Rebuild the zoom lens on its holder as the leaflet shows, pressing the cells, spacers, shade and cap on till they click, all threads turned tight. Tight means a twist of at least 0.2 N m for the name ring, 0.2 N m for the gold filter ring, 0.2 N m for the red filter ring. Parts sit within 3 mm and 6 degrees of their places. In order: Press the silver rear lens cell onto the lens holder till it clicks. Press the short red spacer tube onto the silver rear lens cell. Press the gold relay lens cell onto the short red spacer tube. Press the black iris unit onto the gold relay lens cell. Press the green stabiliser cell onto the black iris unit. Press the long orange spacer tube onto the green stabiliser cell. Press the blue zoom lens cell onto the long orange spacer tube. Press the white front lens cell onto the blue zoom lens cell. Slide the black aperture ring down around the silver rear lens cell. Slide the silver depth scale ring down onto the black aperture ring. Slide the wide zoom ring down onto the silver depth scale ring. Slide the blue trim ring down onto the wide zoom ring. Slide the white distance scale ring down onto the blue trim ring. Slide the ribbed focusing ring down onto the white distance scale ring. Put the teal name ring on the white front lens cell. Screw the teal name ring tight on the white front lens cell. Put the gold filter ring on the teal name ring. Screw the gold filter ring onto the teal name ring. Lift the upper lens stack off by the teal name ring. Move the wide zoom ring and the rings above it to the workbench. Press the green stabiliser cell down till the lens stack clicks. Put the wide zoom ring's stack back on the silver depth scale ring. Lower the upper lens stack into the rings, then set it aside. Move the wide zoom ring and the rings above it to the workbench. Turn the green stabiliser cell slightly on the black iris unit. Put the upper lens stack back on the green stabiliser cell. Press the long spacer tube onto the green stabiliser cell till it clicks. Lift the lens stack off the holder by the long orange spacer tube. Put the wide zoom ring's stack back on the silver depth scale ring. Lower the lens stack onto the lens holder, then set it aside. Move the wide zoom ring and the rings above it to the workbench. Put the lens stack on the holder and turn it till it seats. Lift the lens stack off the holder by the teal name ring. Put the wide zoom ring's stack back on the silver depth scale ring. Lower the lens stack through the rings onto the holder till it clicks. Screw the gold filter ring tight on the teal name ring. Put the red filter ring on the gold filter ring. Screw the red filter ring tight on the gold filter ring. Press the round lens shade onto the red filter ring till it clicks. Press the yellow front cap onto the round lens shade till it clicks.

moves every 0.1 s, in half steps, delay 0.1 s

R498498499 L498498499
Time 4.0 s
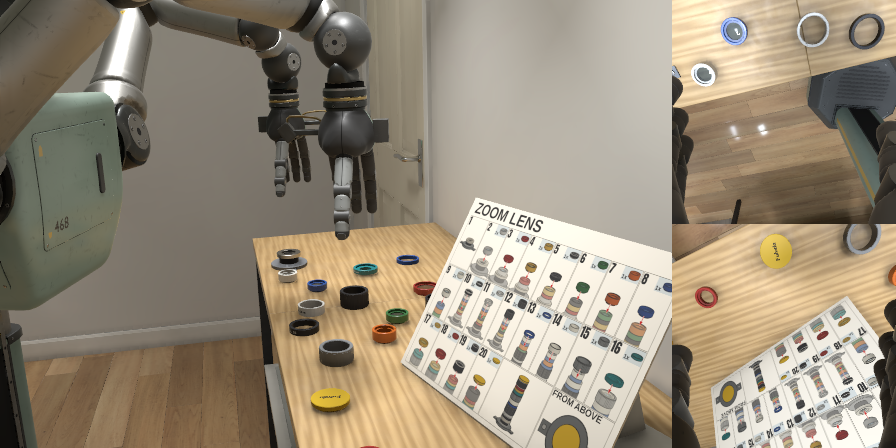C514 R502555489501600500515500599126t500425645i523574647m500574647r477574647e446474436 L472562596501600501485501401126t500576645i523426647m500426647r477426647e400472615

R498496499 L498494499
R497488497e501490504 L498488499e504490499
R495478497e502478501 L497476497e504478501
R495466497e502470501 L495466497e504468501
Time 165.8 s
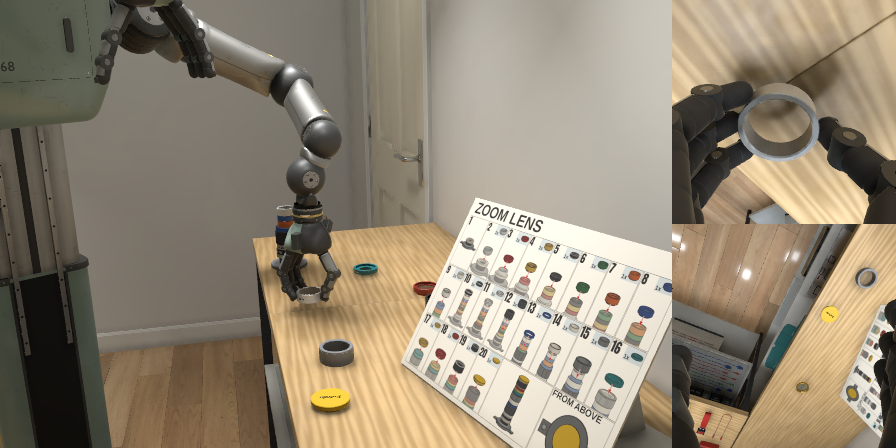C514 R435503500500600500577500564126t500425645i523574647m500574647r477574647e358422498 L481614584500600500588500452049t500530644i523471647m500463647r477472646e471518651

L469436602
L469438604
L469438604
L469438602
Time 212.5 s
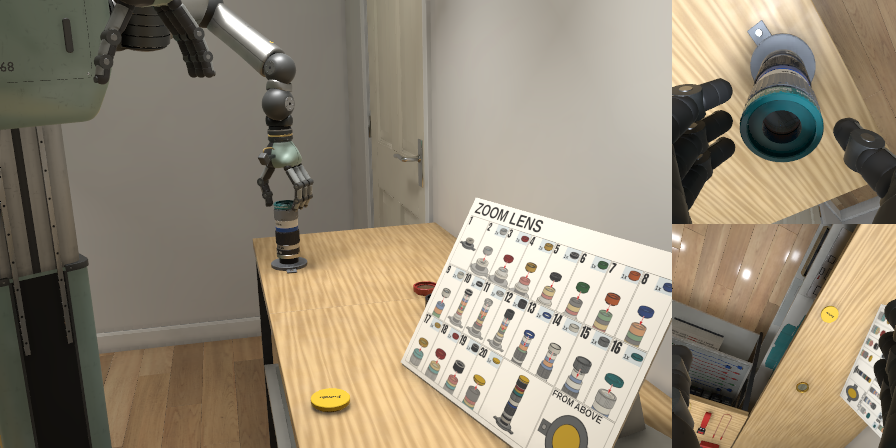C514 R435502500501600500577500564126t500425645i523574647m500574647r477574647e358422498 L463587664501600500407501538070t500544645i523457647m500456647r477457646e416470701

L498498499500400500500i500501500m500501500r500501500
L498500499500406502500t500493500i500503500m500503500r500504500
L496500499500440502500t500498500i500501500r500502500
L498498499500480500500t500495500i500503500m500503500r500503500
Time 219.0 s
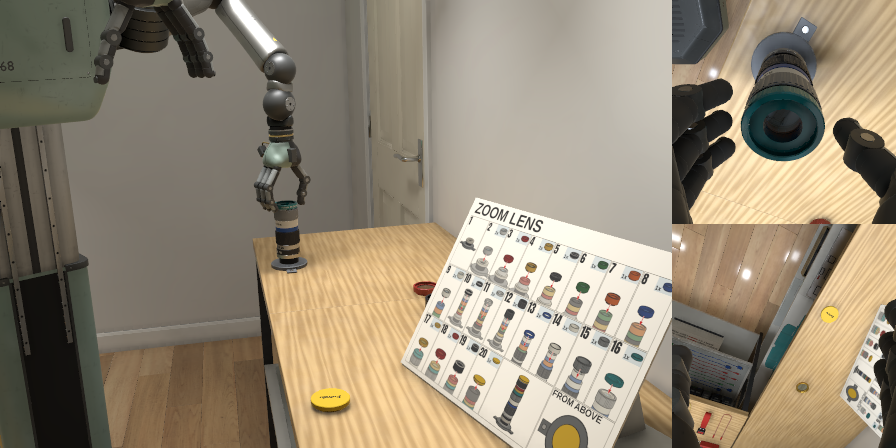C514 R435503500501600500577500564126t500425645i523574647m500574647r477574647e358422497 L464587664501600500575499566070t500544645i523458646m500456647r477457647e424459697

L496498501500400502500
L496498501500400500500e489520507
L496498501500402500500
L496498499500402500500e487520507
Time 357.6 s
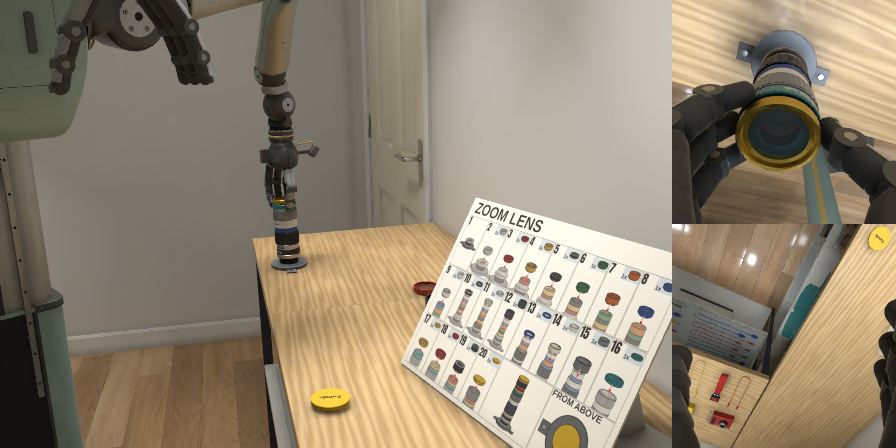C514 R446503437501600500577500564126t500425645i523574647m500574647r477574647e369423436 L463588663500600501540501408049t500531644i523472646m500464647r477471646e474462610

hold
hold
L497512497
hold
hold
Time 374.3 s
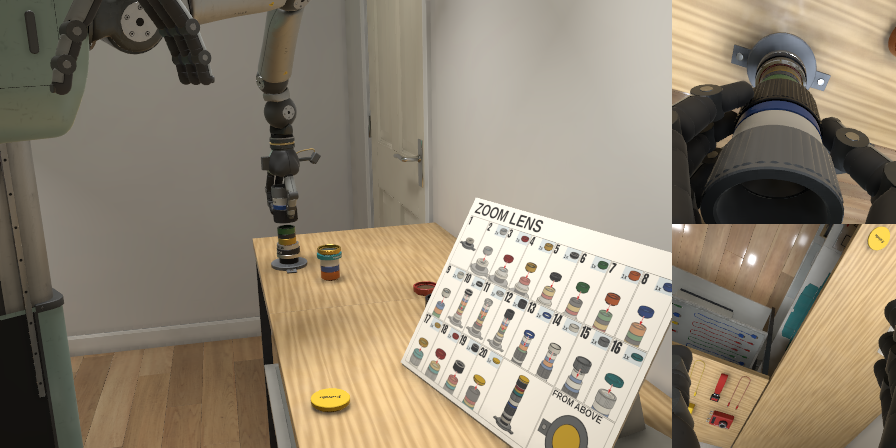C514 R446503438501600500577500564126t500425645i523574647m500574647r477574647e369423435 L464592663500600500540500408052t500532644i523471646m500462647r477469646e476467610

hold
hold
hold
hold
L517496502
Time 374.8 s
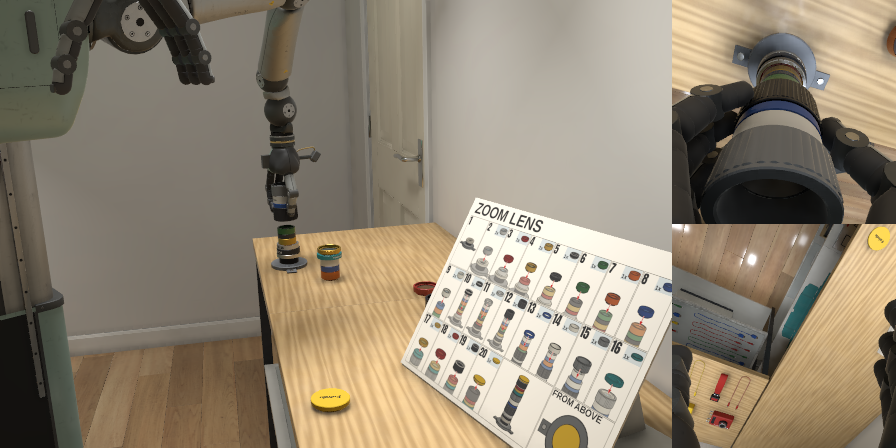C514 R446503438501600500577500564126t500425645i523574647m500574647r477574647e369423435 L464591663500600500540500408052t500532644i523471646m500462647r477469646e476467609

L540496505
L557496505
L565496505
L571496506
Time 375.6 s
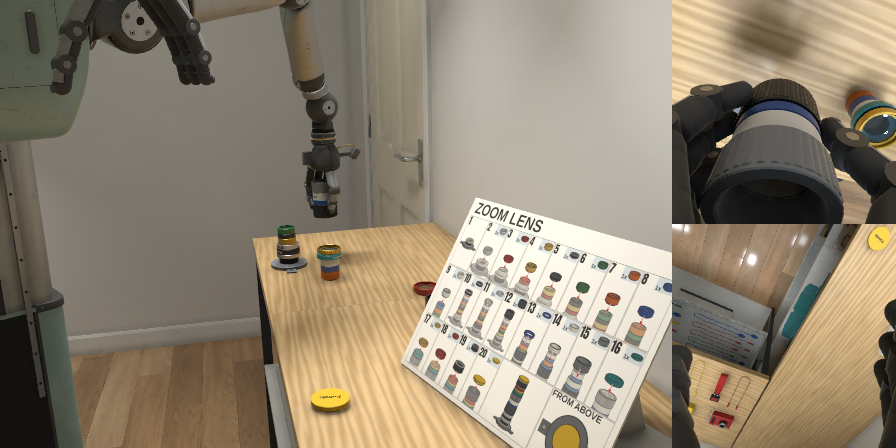C514 R446503438501600500577500564126t500425645i523574647m500574647r477574647e369423435 L490591665500600500540500408052t500532644i523471646m500462647r477469646e476466609

L550534504
L528554504
L509564502
L498562500
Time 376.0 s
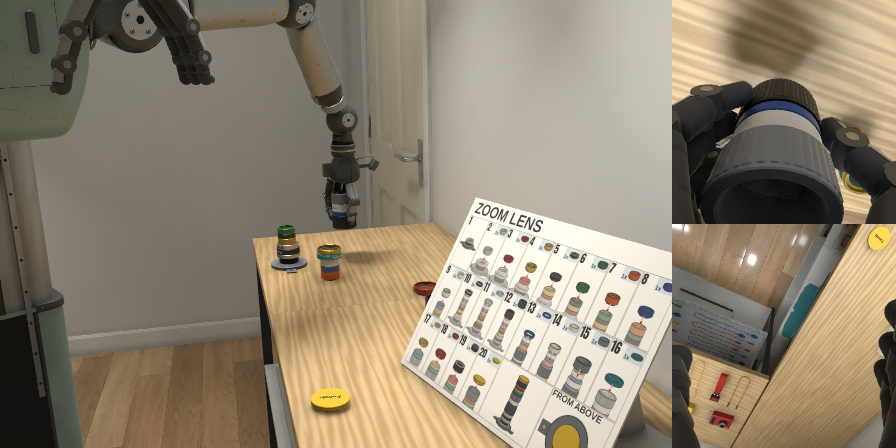C514 R446503438501600500577500564126t500425645i523574647m500574647r477574647e369423435 L500598666500600500540500408052t500532644i523471646m500462647r477469646e476476611

L496552501
L496544499
L496538499
L498530500
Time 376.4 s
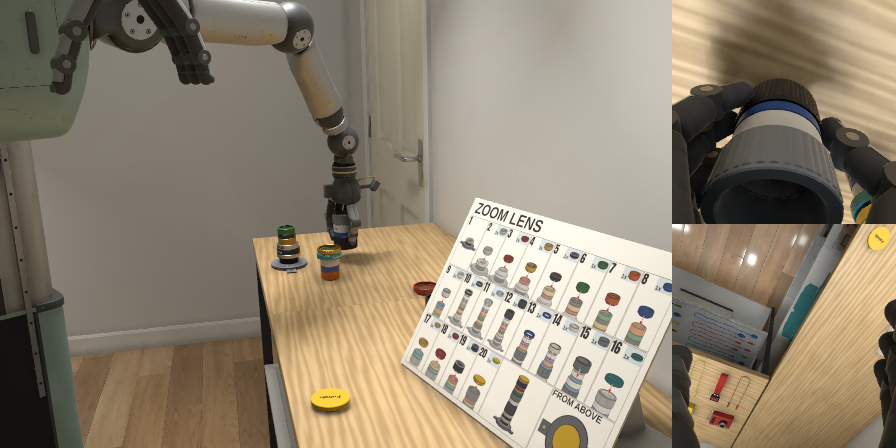C514 R446502438501600500577500564126t500425645i523574647m500574647r477574647e369423435 L500612666500600500540500408052t500532644i523471646m500462647r477469646e474488613

L498524500
L498520499
L496514499
L496506499
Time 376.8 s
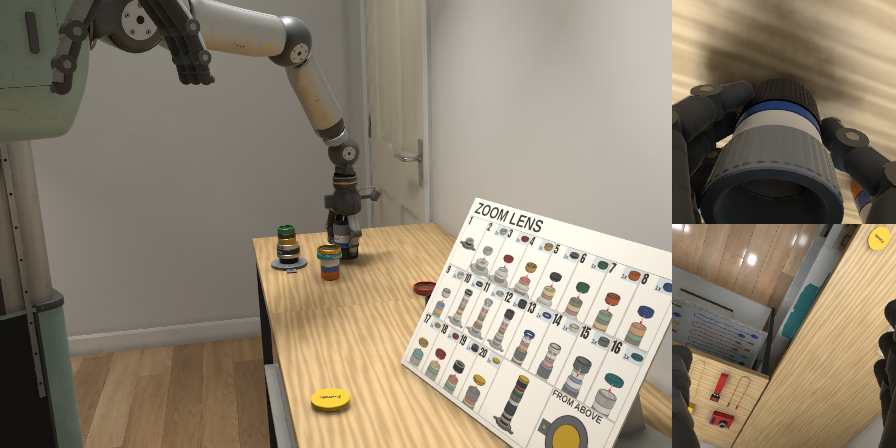C514 R446503438501600500577500564126t500425645i523574647m500574647r477574647e369423435 L500618666500600500540500408052t500532644i523471646m500462647r477469646e473494613

hold
hold
hold
L498498500
L498500500
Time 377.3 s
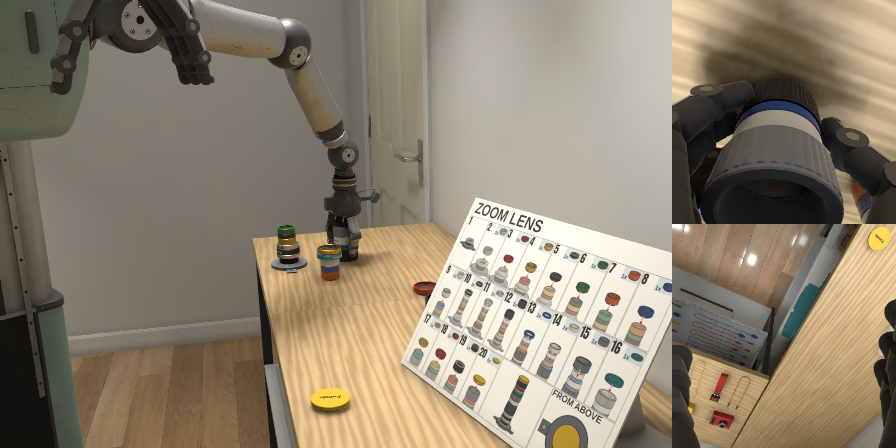C514 R446503438501600500577500564126t500425645i523574647m500574647r477574647e369423435 L500619666500600500540500408052t500532644i523471646m500462647r477469646e472495613

L496502499
L496504499
hold
L498502499
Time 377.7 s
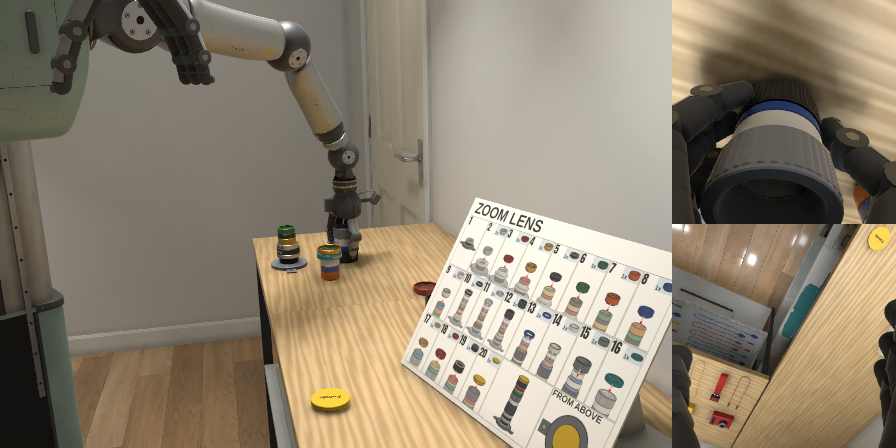C514 R446503438501600500577500564126t500425645i523574647m500574647r477574647e369423435 L500620666500600500540500408052t500532644i523471646m500462647r477469646e472497614

L498502500
hold
L498496499
hold
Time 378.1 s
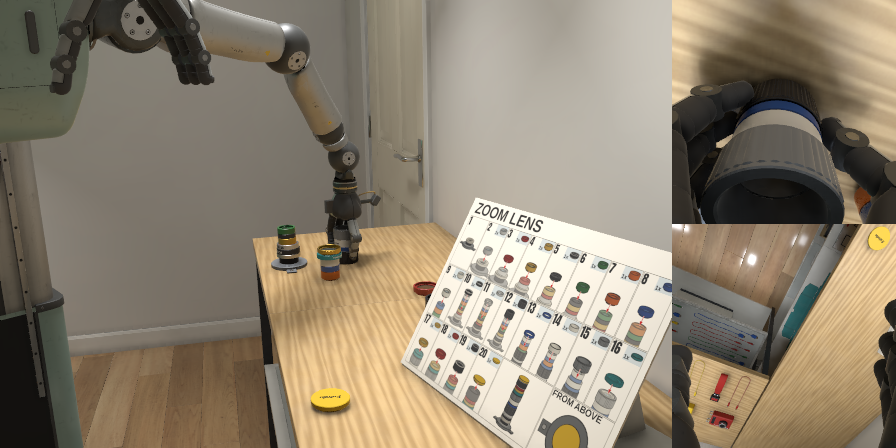C514 R446503438501600500577500564126t500425645i523574647m500574647r477574647e369423435 L500621666500600500540500408052t500532644i523471646m500462647r477469646e471498614

hold
hold
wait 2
L496498501500502500500
Lt500488498i500503500m500512498r500506499
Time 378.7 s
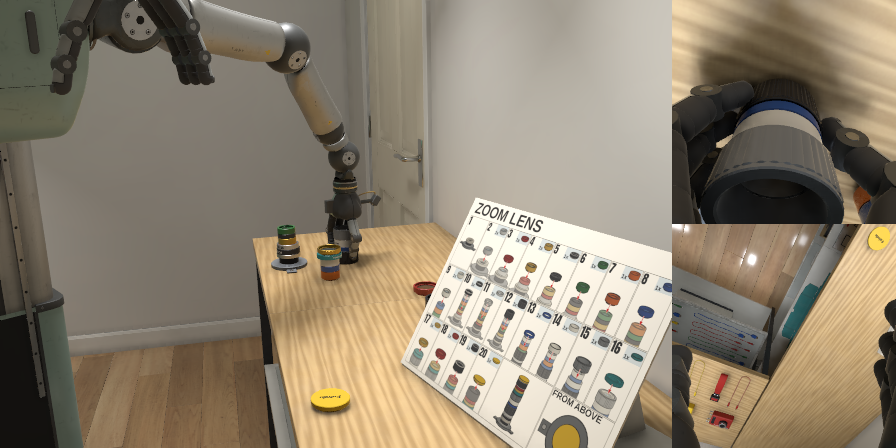C514 R446503438501600500577500564126t500425645i523574647m500574647r477574647e369423435 L500621666500600500540500408052t500532644i523471646m500462647r477469646e472497614

Lt500496500i500501500m500504500r500502500
Lt500501500i500499500m500499500r500499500
hold
Lt500500499i500499500m500499500r500499500
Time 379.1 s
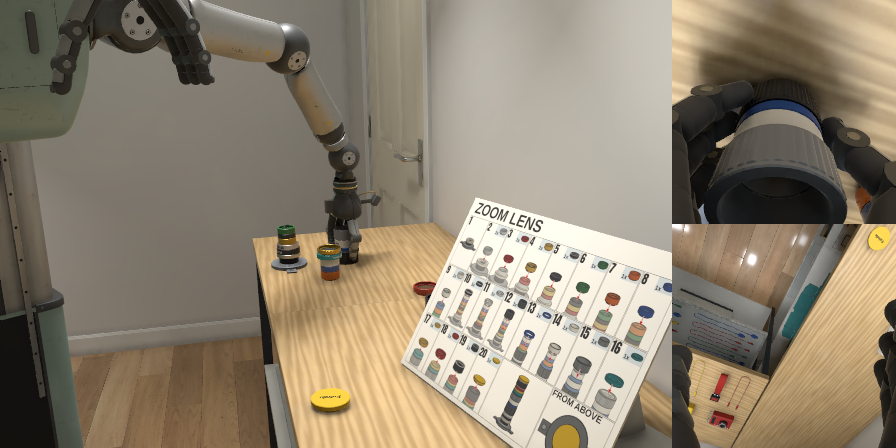C514 R446503438501600500577500564126t500425645i523574647m500574647r477574647e369423435 L500621666500600500539500408055t500534645i523471646m500461647r477468646e471498614

Lt500500499i500498500m500499500r500499500
Lt500502500i500496500m500497500r500497500
Lt500506500i500491500m500494500r500492500
Lt500507501m500496500
L498498499t500505501i500494501m500498500r500495501
Lm500501500
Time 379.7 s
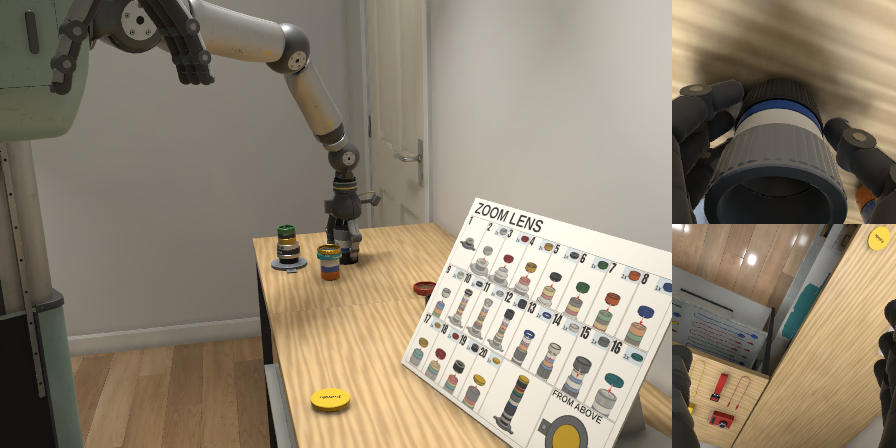C514 R446503438501600500577500564126t500425645i523574647m500574647r477574647e369423435 L500621666500600500539500408064t500538644i523463646m500457647r477462646e471498614

Lt500501500m500502499
Lt500502500i500498500m500501500r500498500
Lt500504500i500496500m500499500r500497500
Lm500499500
hold
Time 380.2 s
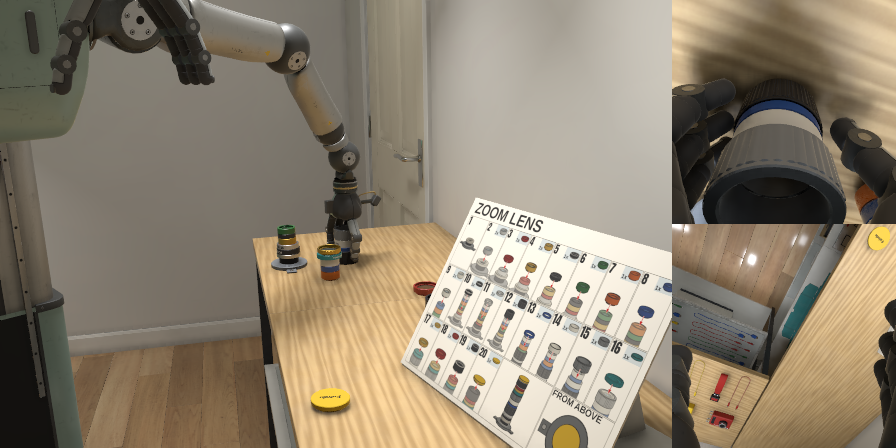C514 R446503438501600500577500564126t500425645i523574647m500574647r477574647e369423435 L500621666500600500539500408068t500543645i523459647m500457647r477458647e472498614

L496492499
L496468499t500502500i500499500m500499500r500498500
L498438500500500500500
L498412500t500501500
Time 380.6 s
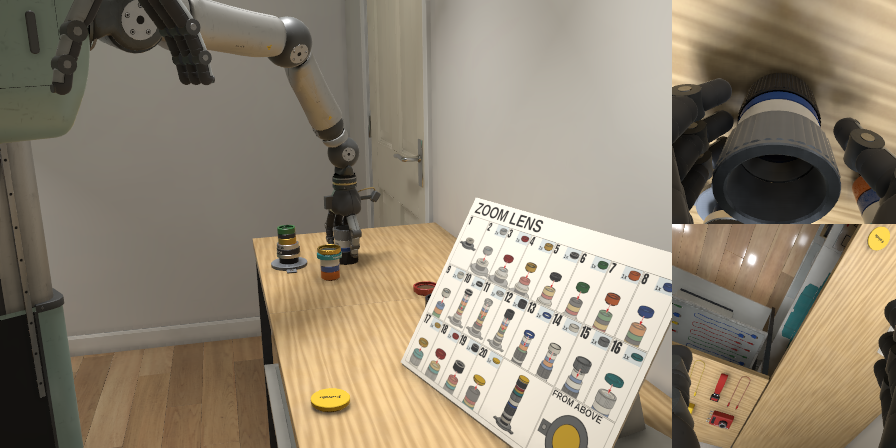C514 R446503438500600500577500564126t500425645i523574647m500574647r477574647e369423435 L500616666500600500539500408070t500545645i523457647m500457647r477457647e472494613

L496400499t500498500i500502500m500502500r500502500
L483400498t500495500i500504500m500505500r500504500
L466412496
L435444495t500497500i500501500m500501500r500501500
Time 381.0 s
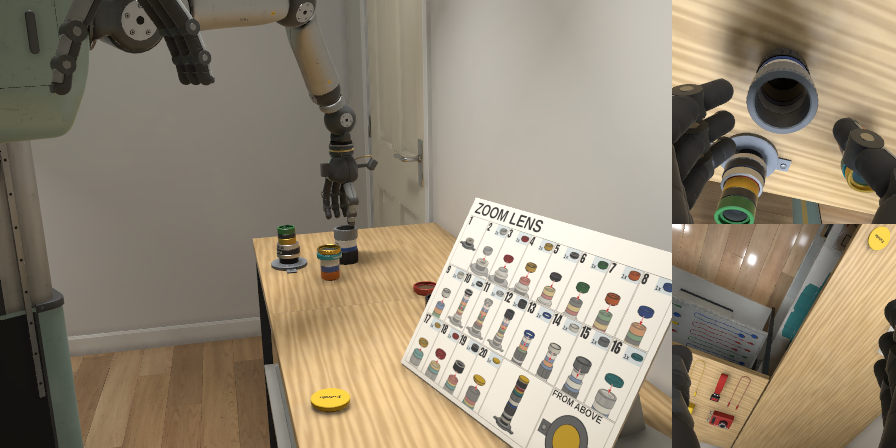C514 R446503438500600500577500564126t500425645i523574647m500574647r477574647e369423435 L498596666500600501539500408066t500543645i523459647m500459647r477458647e476475611

L407480491t500492499i500504499m500504499r500504499
L395496492t500499500i500501500m500501500r500501500
L395500492r500501500
L399508491
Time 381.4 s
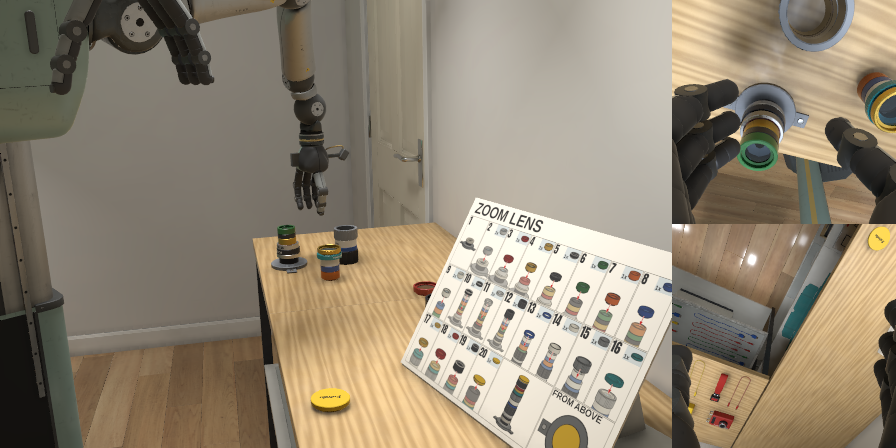C514 R446502438500600500577500564126t500425645i523574647m500574647r477574647e369423435 L478591664500600501539500408059t500539645i523461646m500462646r477461647e476466609

L414516492
L450532496
L483542498
L496530501
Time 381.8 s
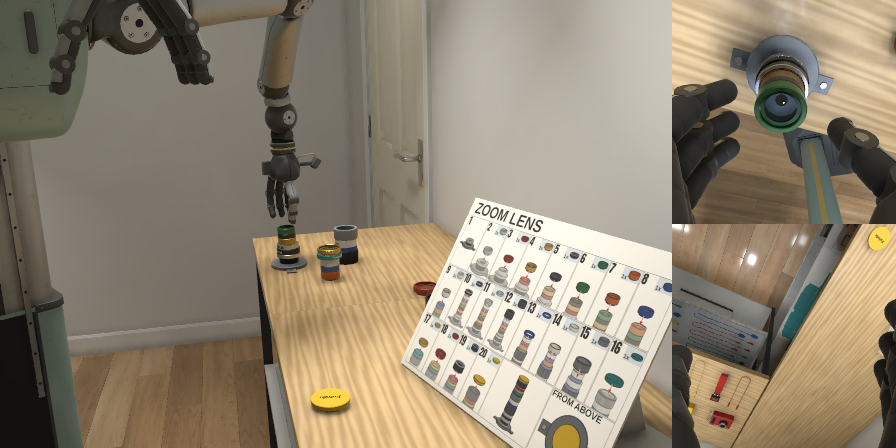C514 R446502438501600500577500564126t500425645i523574647m500574647r477574647e369423435 L464595663500600500539500408061t500540645i523461647m500461647r477461647e476471610

hold
hold
hold
hold
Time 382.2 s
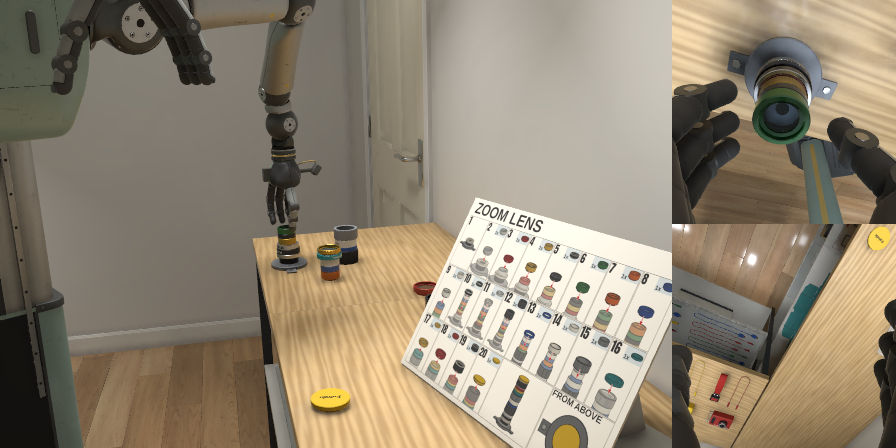C514 R446503438500600500577500564126t500425645i523574647m500574647r477574647e369423435 L464599663500600500539500408061t500540645i523461647m500461647r477461647e476474611

hold
L498506499502500501500t500498500i500503500m500503500r500503500
L498512499t500495500
L498514499t500499500i500501500m500501500r500501500
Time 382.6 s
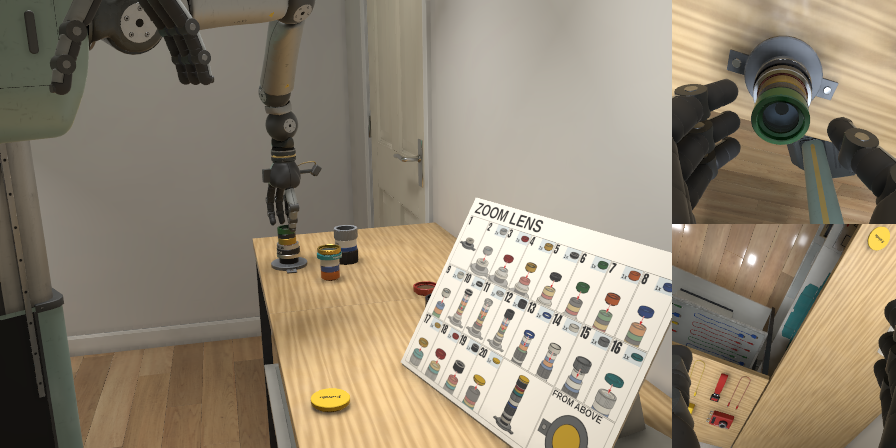C514 R446503438501600500577500564126t500425645i523574647m500574647r477574647e369423435 L464600663499600501539501408061t500540645i523461647m500462647r477461647e476473611

L496514499t500496500i500503500m500503500r500503500
L496508499t500496500
Lt500486497i500507499m500507499r500507499
Lt500498500i500502500m500502500r500502500
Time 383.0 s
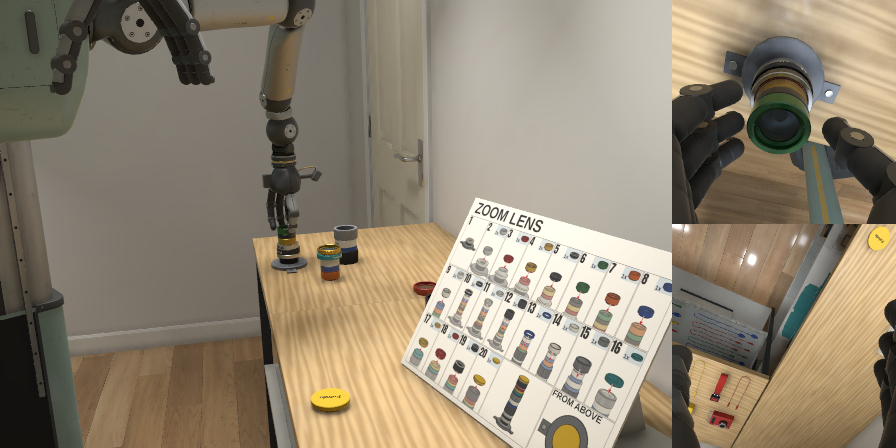C514 R446503438501600500577500564126t500425645i523574647m500574647r477574647e369423435 L464603663499600501539502408053t500536645i523465647m500465647r477465647e475475611

Lt500496500i500503500m500503500r500503500
Lt500490498i500507499m500507499r500507499
Lt500481495i500511498m500512498r500512498
Lt500479493i500512498m500513498r500512498
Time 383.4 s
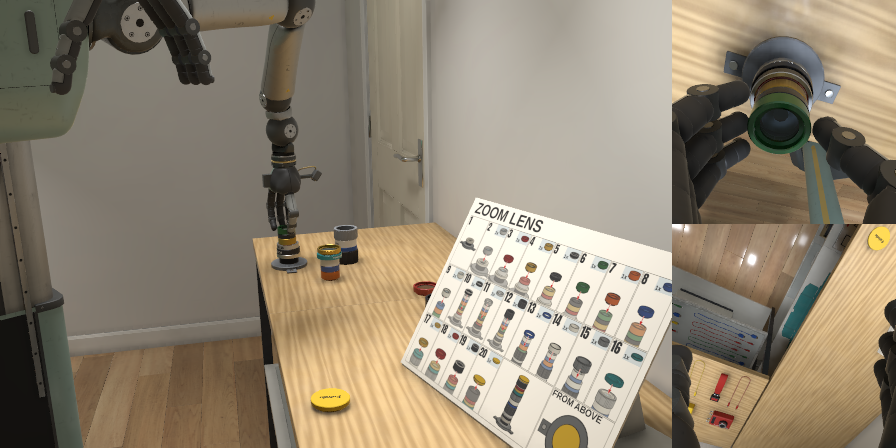C514 R446503438501600500577500564126t500425645i523574647m500574647r477574647e369423435 L464603663499600501539502408040t500527644i523471646m500469646r477471646e475475611

Lt500480493i500511498m500516497r500511498
Li500508499m500520496r500509498
Li500506499m500522495r500509498
Lt500482494m500523495
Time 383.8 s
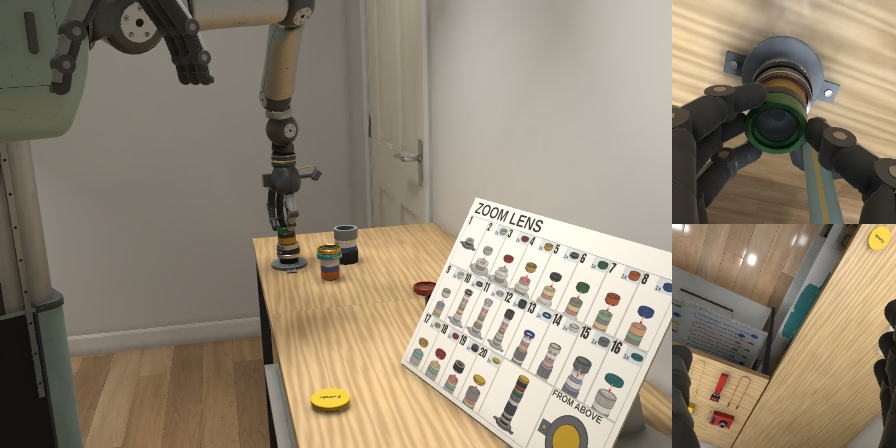C514 R446503438501600500577500564126t500425645i523574647m500574647r477574647e369423435 L464602662499600501539502408037t500522643i523480645m500468647r477478645e475475611

Lm500522495
hold
hold
L496498501
L496496499
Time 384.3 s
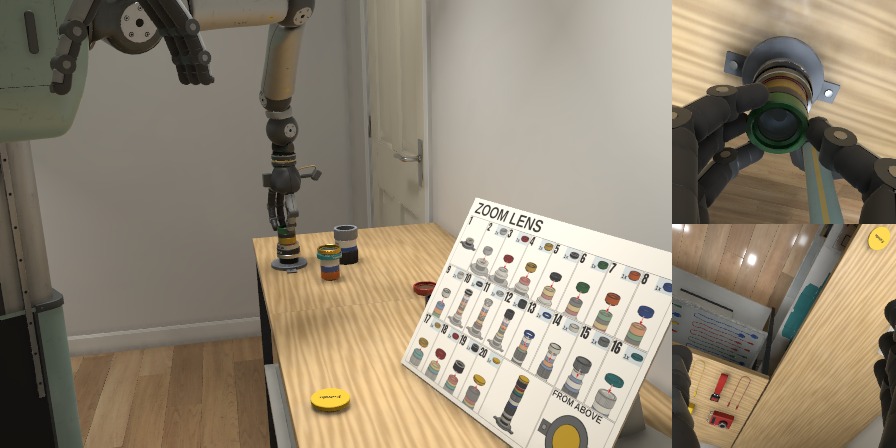C514 R446503438501600500577500564126t500425645i523574647m500574647r477574647e369423435 L464602663499600501539502408037t500523644i523481645m500469647r477479645e475475611

L498496500
L498496500
hold
hold
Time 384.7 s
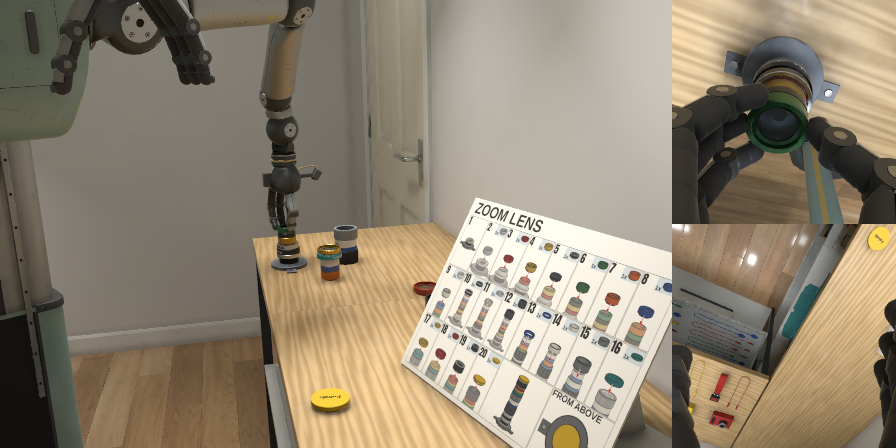C514 R446503438500600500577500564126t500425645i523574647m500574647r477574647e369423435 L464602663499600501539502408037t500523644i523481645m500469647r477479645e476475611

hold
L498492500
L498486500
L496482499
L496482499
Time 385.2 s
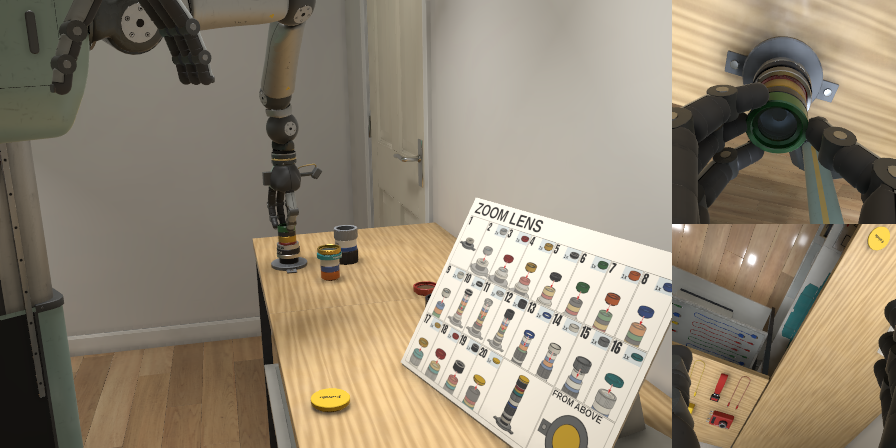C514 R446502438501600500577500564126t500425645i523574647m500574647r477574647e369423435 L464601663499600501539502408037t500523644i523481645m500469647r477479645e476474611

L496480501
L498482500
L498488500
hold
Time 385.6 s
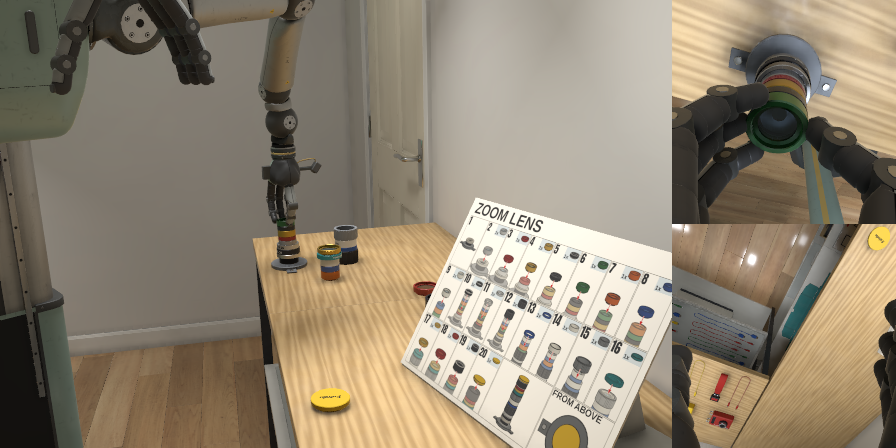C514 R446503438501600500577500564126t500425645i523574647m500574647r477574647e369423435 L464598663499600501539502408037t500523644i523481645m500469647r477479645e476471610

hold
hold
L496498499
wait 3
L498504500502500501500
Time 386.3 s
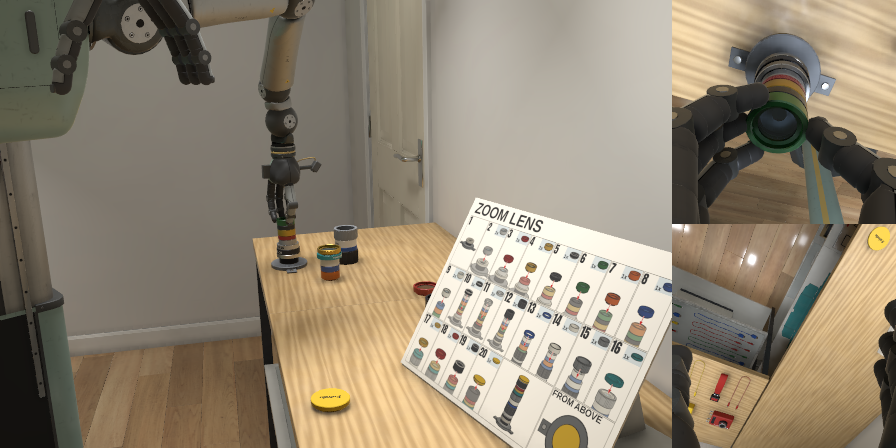C514 R446503438501600500577500564126t500425645i523574647m500574647r477574647e369423435 L464597663499600501539502408037t500523644i523481645m500469647r477479645e476471610

L500510500
L500512500500500502500
L500512500
hold
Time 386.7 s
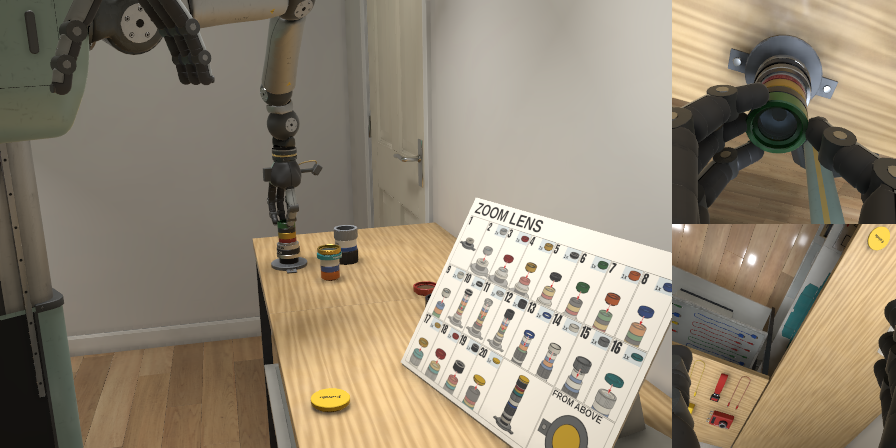C514 R446503438501600500577500564126t500425645i523574647m500574647r477574647e369423435 L464599663498600502539503408037t500523644i523481645m500469647r477479645e476472610

hold
hold
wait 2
L498500500
L498504500
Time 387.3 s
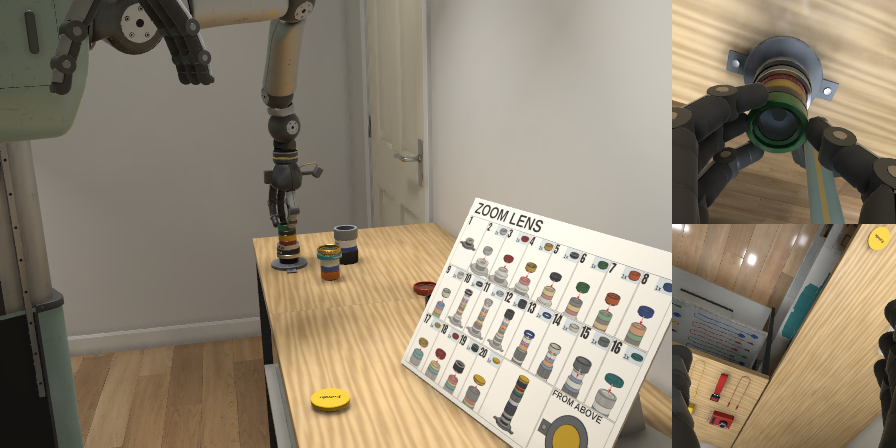C514 R446503438501600500577500564126t500425645i523574647m500574647r477574647e369423435 L464601662497600502539503408037t500523644i523481645m500469647r477479645e476473610

L496504501
L496504501
L498502499i500503499m500522493r500506498
L498502499
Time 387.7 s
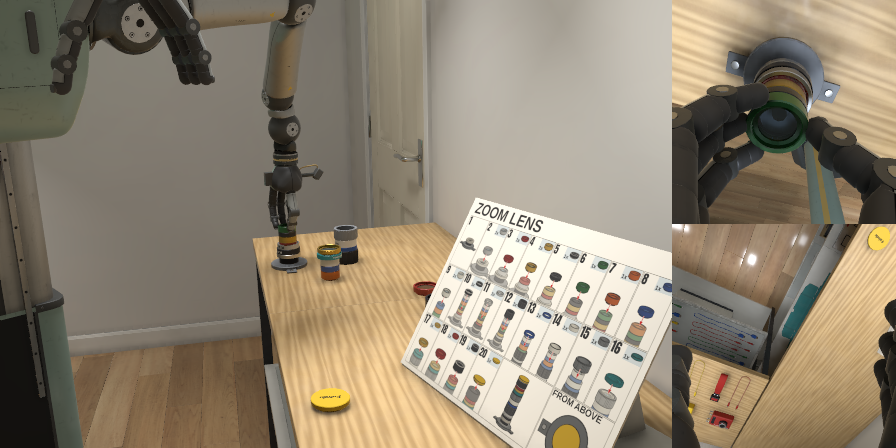C514 R446503438501600500577500564126t500425645i523574647m500574647r477574647e369423435 L464602663497600502539503408037t500523644i523481645m500469647r477479645e476474611

hold
hold
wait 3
L498504499
L497510497
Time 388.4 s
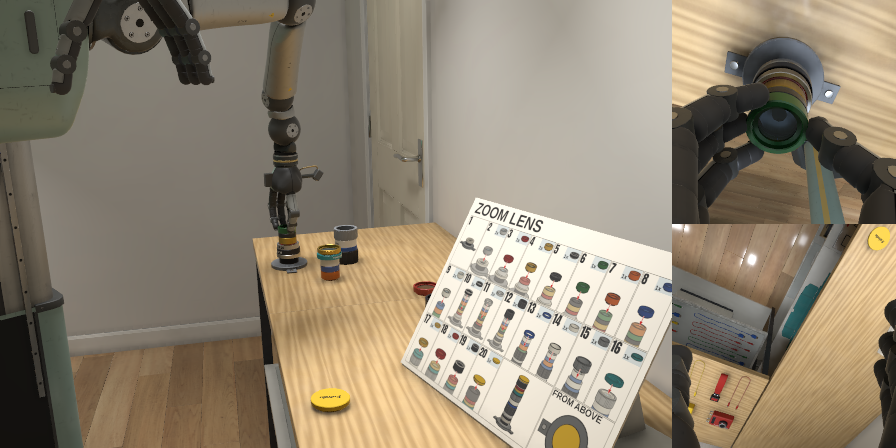C514 R446503438501600500577500564126t500425645i523574647m500574647r477574647e369423435 L464602663497600502539503408037t500523644i523481645m500469647r477479645e476474611

hold
L498508499
hold
hold
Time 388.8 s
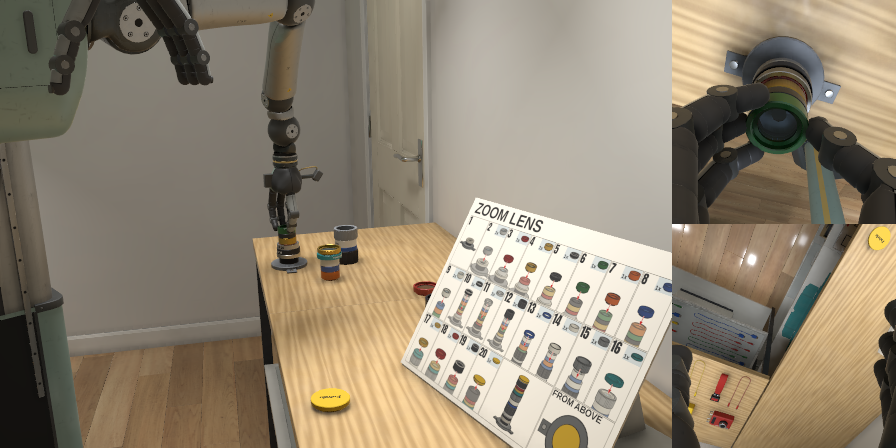C514 R446503437501600500577500564126t500425645i523574647m500574647r477574647e369423436 L464603662498600503539503408037t500523644i523481644m500469646r477479645e476474611

hold
hold
L497512497
L497516497
hold
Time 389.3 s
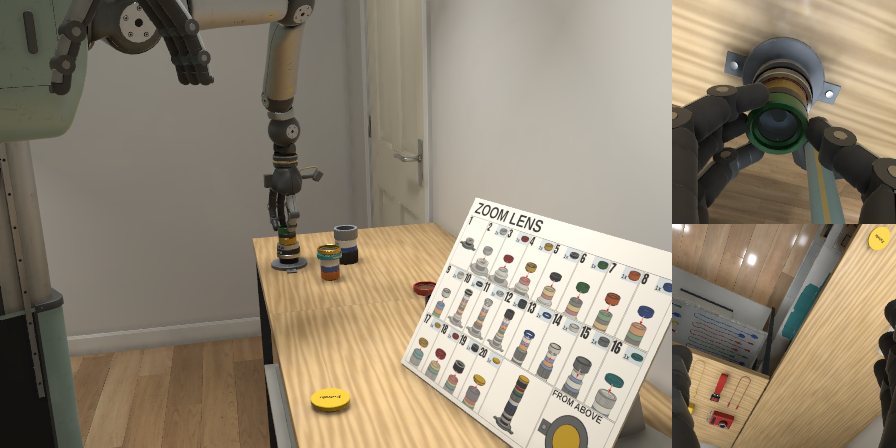C514 R446503438501600500577500564126t500425645i523574647m500574647r477574647e369423436 L464603662498600503539504408037t500523644i523481644m500469646r477479645e476474611

L497514497
Lt500480492i500504499m500518496r500507498
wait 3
L498510499
L498506499
L498504499
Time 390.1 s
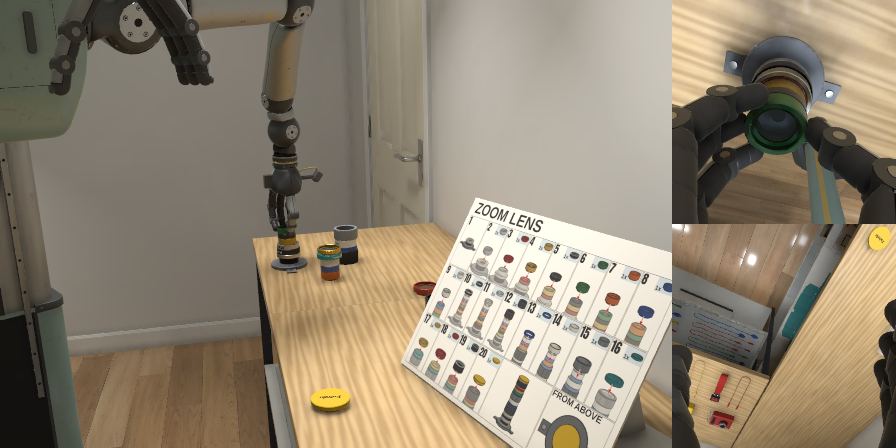C514 R446503438501600500577500564126t500425645i523574647m500574647r477574647e369423436 L464603662497600503539504408037t500522643i523481644m500468646r477479645e476475611

L498500499
L498498500
L498498500
hold
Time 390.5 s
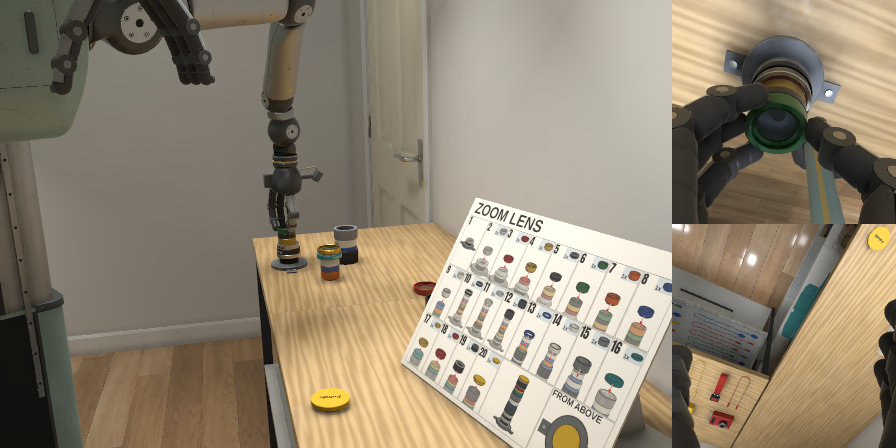C514 R446503438501600500577500564126t500425645i523574647m500574647r477574647e369423436 L464603662497600502539503408037t500522643i523481644m500468646r477479645e476474611

hold
L498498500
hold
hold
L498496500
L498494500
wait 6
Lt500482493i500505499m500519496r500508498
hold
hold
L498496499
L496500499t500486495i500504498m500515497r500506498
Lt500495499i500501500m500505500r500502500
Lt500501500i500499500m500499500r500499500
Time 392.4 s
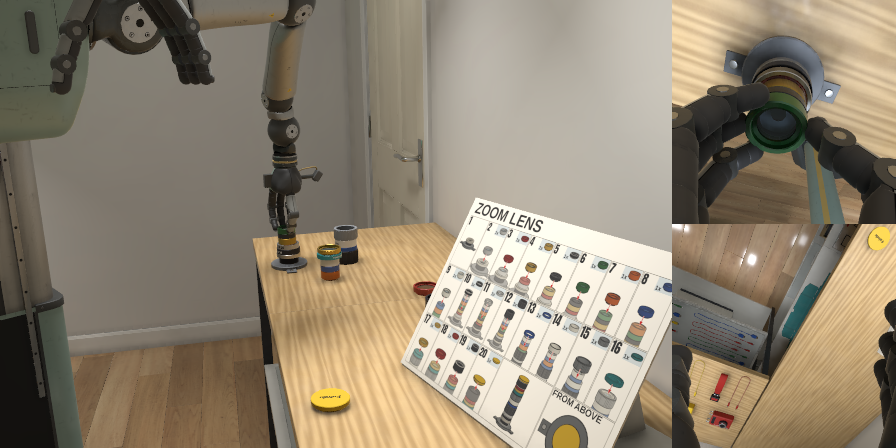C514 R446502438501600500577500564126t500425645i523574647m500574647r477574647e369423435 L464603662498600502539503408038t500523644i523481645m500468647r477479645e476474611

hold
Li500499500m500499500r500499500
Lt500501500i500499500r500499500
Lt500503500i500496500m500497500r500497500
Lt500504500i500495500m500496500r500495500
Li500495500r500495500
L498498499m500499500
